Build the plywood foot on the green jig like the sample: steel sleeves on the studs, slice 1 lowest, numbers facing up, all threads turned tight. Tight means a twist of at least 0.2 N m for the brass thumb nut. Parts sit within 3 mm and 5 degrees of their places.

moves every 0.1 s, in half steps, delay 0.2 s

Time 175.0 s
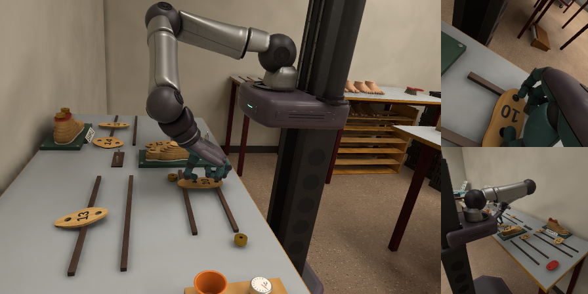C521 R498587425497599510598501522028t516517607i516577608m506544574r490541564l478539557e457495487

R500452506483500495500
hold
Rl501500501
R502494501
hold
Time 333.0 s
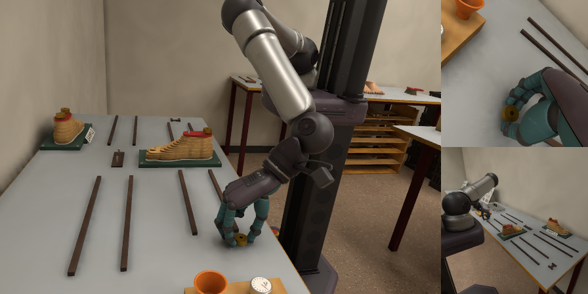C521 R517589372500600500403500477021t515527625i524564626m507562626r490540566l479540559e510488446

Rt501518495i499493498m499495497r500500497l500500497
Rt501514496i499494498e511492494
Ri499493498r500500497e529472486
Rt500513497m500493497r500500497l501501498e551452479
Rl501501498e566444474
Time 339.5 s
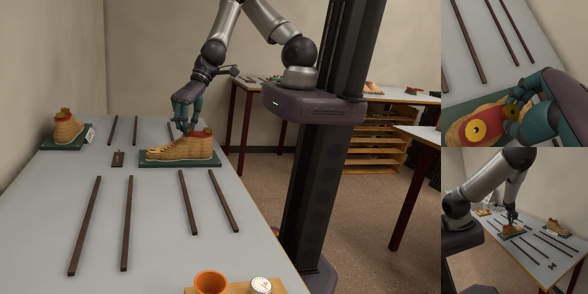C521 R481567466501600498437499422017t515530624i524564626m507562625r490543556l478542551e510464561

R500498500501534503500
R499498502501564503500e458550492
R499498502501598503500
R499496502499628502500i497487496e406548410
R500496500499642502500
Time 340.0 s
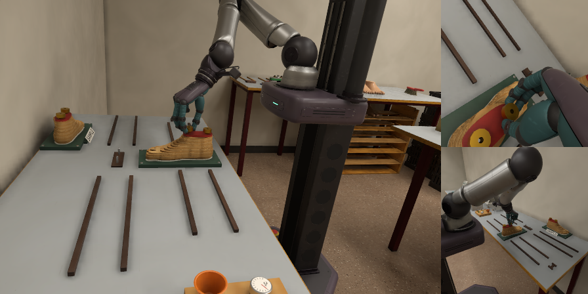C521 R481567466501600498414500449017t516530624i524564626m507562625r490543556l478542551e504473561

R500496500501650503500e399538345
R501496503503652503500m499492497
R502498501504652501500e441514344
R504498501504650501500t502522493i499490496m499494498e476464347
R504496501504652501500e495448363
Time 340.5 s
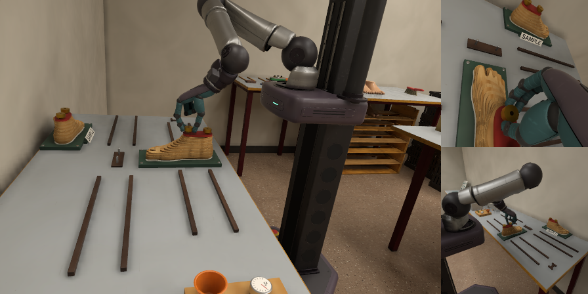C521 R481567466499600498411500545018t515528625i523561625m506560624r490543556l478542551e486480535

R502496501504652501500e507450387
R500496500502654501500
R500496500502654501500
R500496500500654500500
R498496499500652500500
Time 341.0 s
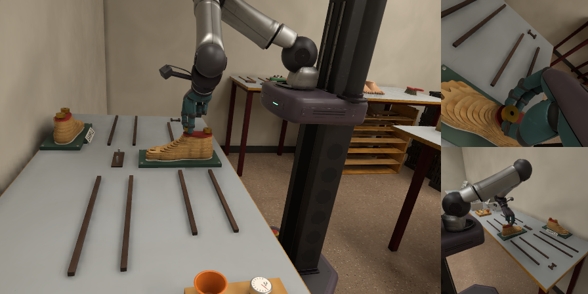C521 R482567466498600501494499600017t514528625i524561625m506560625r490543556l478542551e486473514

R498496499500652500500
R498496499500652500500e493530562
R497496501498654499500
R496496500498654499500t505523493
R496496500498654499500e522506609
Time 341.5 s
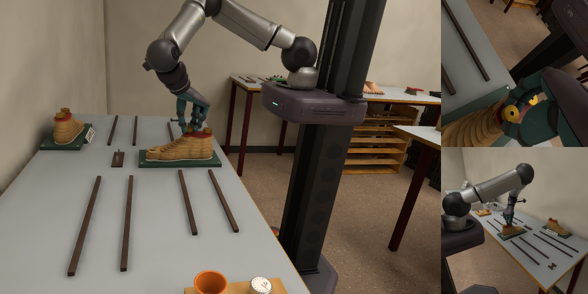C521 R482567466500600503583498555017t513528625i524561625m506561625r490543556l478542551e484478521

R495498502500654500500e529526636
R495498502497654501500e540546657
R494496504497654501500e555548663
R496496505497654501500e573518649
R496496505497648501500e581498628
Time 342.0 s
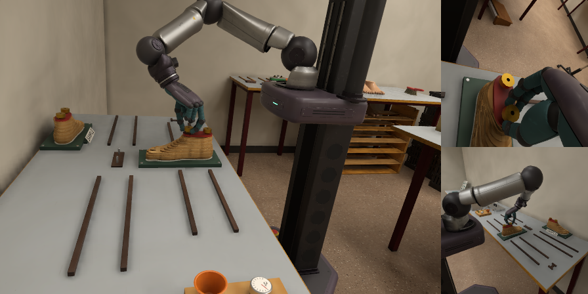C521 R481567465502600502590499456017t514529625i524562625m506561625r490543556l478542551e490483547

R497496503497612501500t505521493i497489497m500491497e566492590
R497496503497566501500
R497496501497530501500
hold
hold
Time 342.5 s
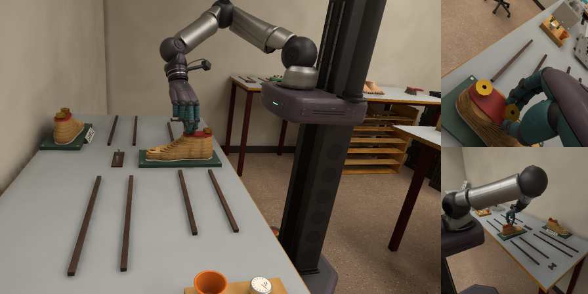C521 R481567466504600500541499409017t514530624i523563626m506562626r490543556l478542551e500483563

hold
hold
R499496502500492506500t502512497i499493498m500495498
R501496503499478508500t500501500i500499500m500499500
R501496503499438508500t500498500i500502500m500502500
R501496503500396504500t500496500i500504500m500504500
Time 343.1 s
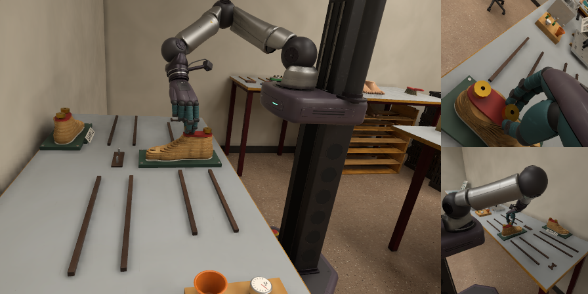C521 R481567466503600500541499409018t515530625i523563626m506562626r490543556l478542551e500483563

R499498502501366503500t500493499i500507499m500508499r500499502l500499501
R499500502500352500500m500507499
R500500500500346500500t500498500i500503500r500498506l501498505
R500500500500344500500m501501500r500499504l501499503
R500498500500344500500m501499500e452510376
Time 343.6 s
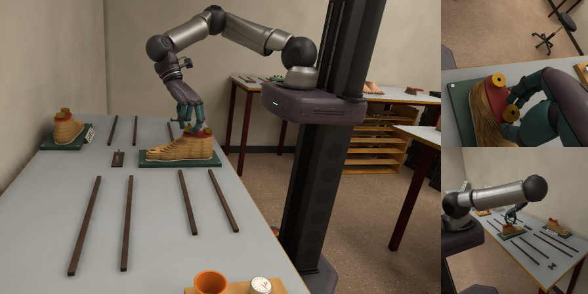C521 R481567466500600500592500461033t514522624i523570625m506571625r490542558l478541552e488492548

R500498500500344500500r500500502l500500502e469472376
R500498500502344501500m500499500e489426373
R500498500502344501500r500500502e509396379
R499498502502344501500r500500502l500500502e524390395
R499496502502344501500
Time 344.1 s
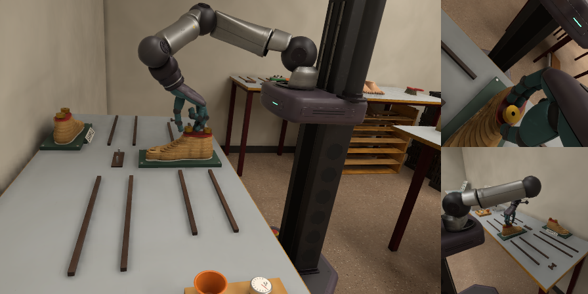C521 R481567466500600499578501563032t515523625i523570626m507570625r490541563l478539557e482484524

R499496502502344501500r500500502l500500502
R501496503502344501500
R501498503502344501500l501500501e522458515
R502498501502344501500
R502498501500344500500
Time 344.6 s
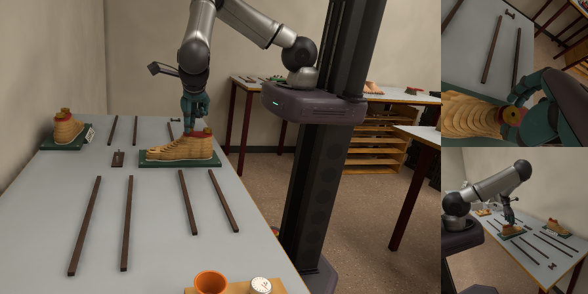C521 R481567466500600499482501598032t515523625i523570626m506570625r490541565l478539559e487470516

R502498501500344500500e539458586
R504498501500346500500
R504498501499346502500e559468628
R504498501499344502500
R504498501499346502500e584476638
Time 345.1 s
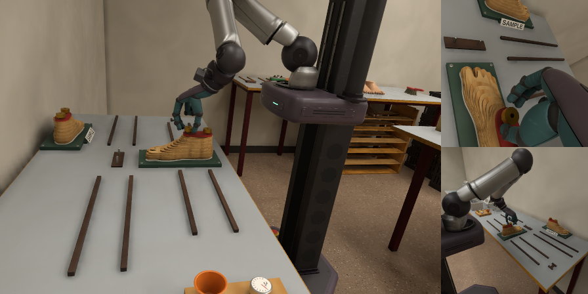C521 R481567466501600500405501531032t515523625i523570626m506570625r490541566l479539559e495462532

R505496504499354502500
R505498504497362501500
R503498503497372501500
R498496499496382500500
R494492498496390500500e534410374
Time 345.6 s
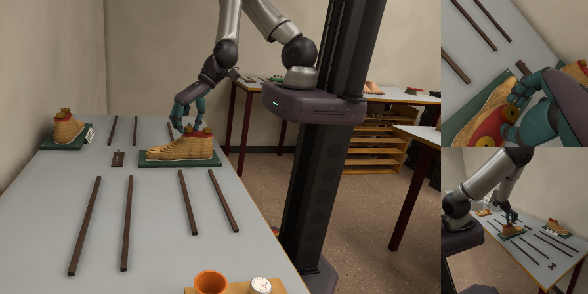C521 R482567466501600502424502435032t515523625i523570626m506570625r490541566l479539559e510453549

R493488497496384500500e509442377
R497492503498370499500e482482403
R502496507500356500500e458512426
R503498510501350498500t500502500i501498500m500499500
R502500507503346499500t500506500i501494500m500495500
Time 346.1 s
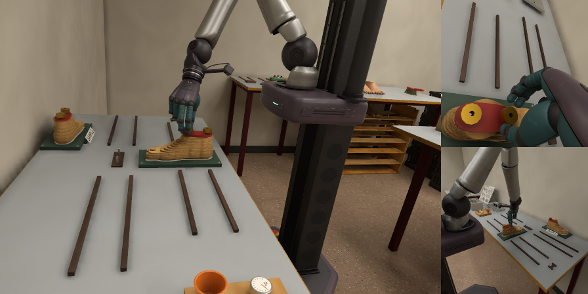C521 R481567465499600500498500400032t515523625i523570626m506570625r490541566l479539559e512443528

R502500507503346499500i500494500
R500500506503376499500t500506500i500494500m500495500
R499498504501422498500t500500499i500494500m500495500
Ri500494500m500499500
Rt500506499i499496499m500497499
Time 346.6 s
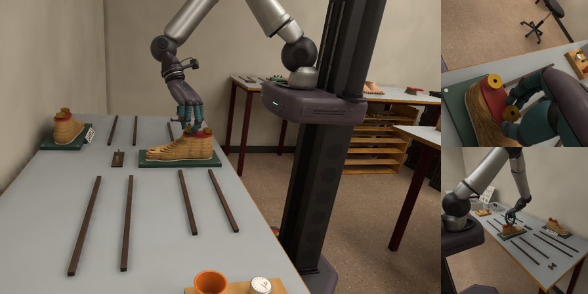C521 R481567466500600500583500444021t515529625i524564626m506565626r490541566l479539559e501451518

Rt501514497i498493497m500494497r500500498l500500498
Rt502521494i498490496m499491496r500500497
R500500500500508500500i498489496m499490496l500500497
R500500500500530500500t502519494i498488496m499489496r500500497
R500498500500560500500t501516495i498490496m500491496r499500497l501501498e522478519
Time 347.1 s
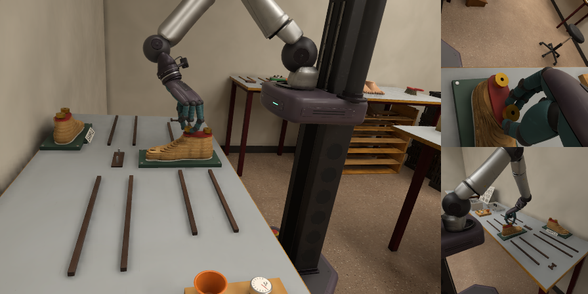C521 R481567466500600500588500452017t515531624i524563626m506564625r490541564l479539558e500452518

R500498500500596500500t501513496i499491497m500493497l501501498
R500498500499624502500t501514496r500500497l500501498
R498498499499642502500t501514496l500500498
R498498499500648500500i498492498m500494498r500501497l500500498
R498498499500644500500t501515496m500494498l500501498
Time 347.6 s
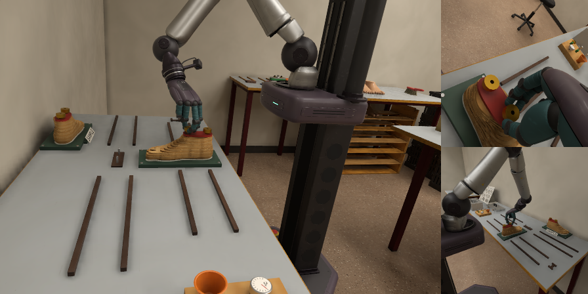C521 R481567466500600500551500414017t515530624i525562625m506563625r490541560l479541554e508446524

R497500501500640500500t500519494i497490497m500493498r500501498l500501498
R501502503502632501500t500522493r500501498
R500502504503624499500i498491497e487568628
R500498506500622500500m500495498r499501499e467580601
R499498504499628502500
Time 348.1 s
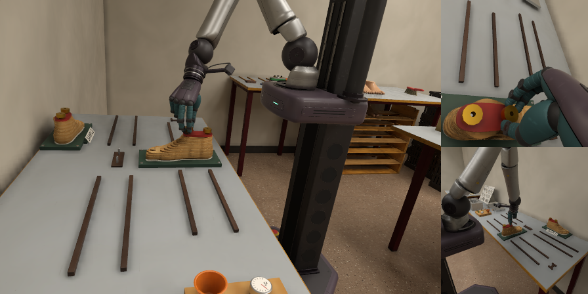C521 R481567465500600500457500410017t515529625i524561625m506561625r490542556l478541552e514446541

R497498503499636504500i498489497m500492497e429562485
R496498500499644504500
R496498500501648503500e416540390
R497498501501650503500
R497498501503652503500
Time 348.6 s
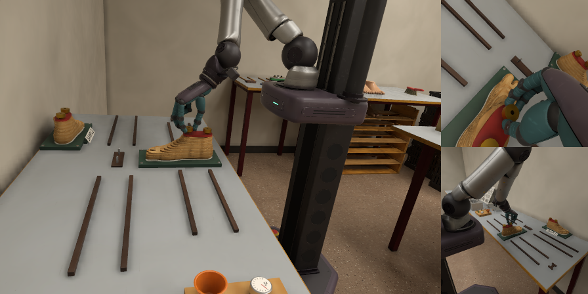C521 R481567466502600499402501478017t515530625i524562626m506562625r490542556l478541551e501457539

R499500502504652501500e442544383
R499500502504652501500
R501500503502652501500i498492497m500495498r500501500
R501500503502652501500e465550446
R501500503503652499500
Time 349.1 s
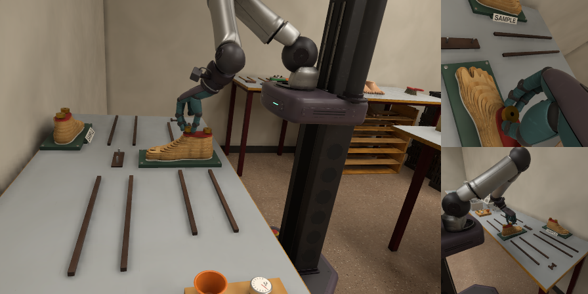C521 R481567466500600499432501574017t514529625i524560626m506561625r490542556l478541551e490465517

R501500503503652499500
R501500503501652498500
R501500503500652500500e484536526
R501500503500652500500
R499500502500652500500t504523492e493534568
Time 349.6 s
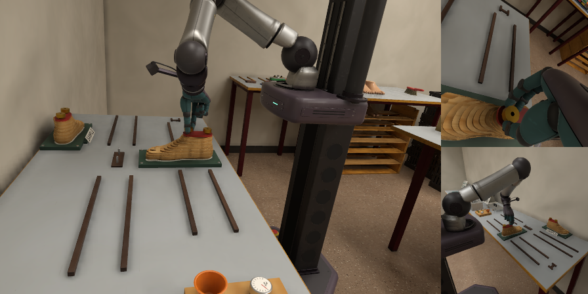C521 R481567466500600500529500596017t513529625i524560625m506562625r490543556l478541551e486473515

R499500502500654500500
R500500500498654499500
R500500500498654499500e519520617
R500500500498654499500e527542641
R499500502498654499500e539558659
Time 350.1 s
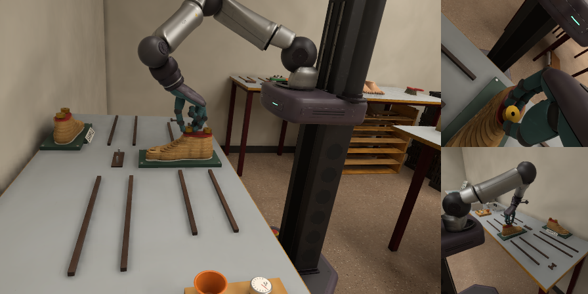C521 R481567466499600501599501512017t513530624i524561625m506563625r490543556l478541551e487476530

R499500502498654499500t506522493m500492497e556546655
R498500499497654501500e570524639
R498498499497642501500
R498498499497602501500
R498498499497558501500
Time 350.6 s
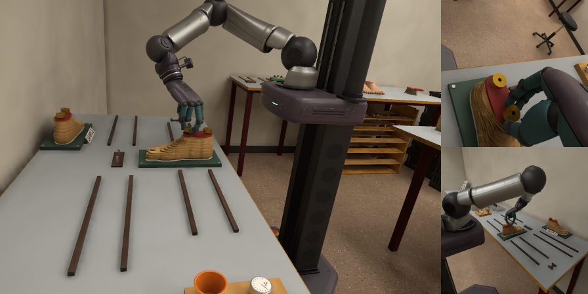C521 R482567466500600502568501427017t513531624i524562626m506564625r490543556l478541551e497482558

hold
hold
hold
Rt504514496i498492498m500493498
R500500500499492502500t501507498i499496499m500497499
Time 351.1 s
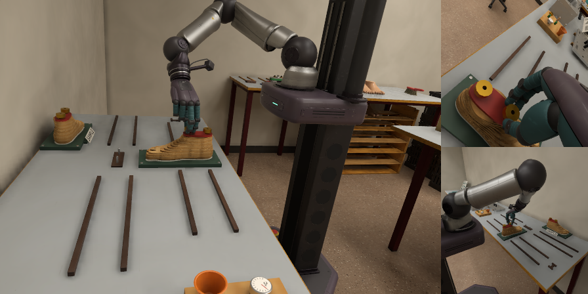C521 R481567466501600500540500408017t515531624i524563626m506564626r490543556l478541551e501479562

R500500500499478502500t499500500i500499500m500501500
R500500500500438500500t499498500i500502500m500503500
R500500500500398500500t499496500i500504500m500505500
R500500500500366500500t499493500i499507499m500507500r500499502l500499502
R502498501500352500500i499506499r500497504l501497503
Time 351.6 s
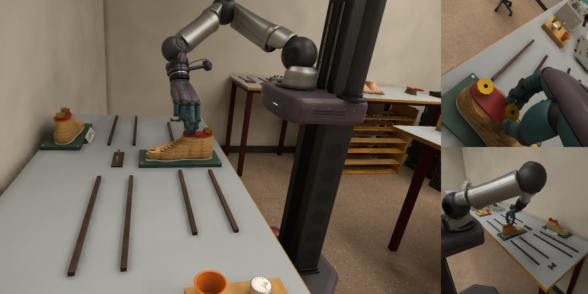C521 R481567466500600500556500417022t515529625i524565626m506566626r490543556l478541551e497484559

R502498501500346500500t500497500i500503499m500501500r500498506l501498505
R502498501501344498500r500499505l500500504e439526375
R503498499503344499500i500499500r500500503l500500503
R503498499503344499500i500499500r500500502e467486380
R501498498502344501500r500500502l501500502e488436375
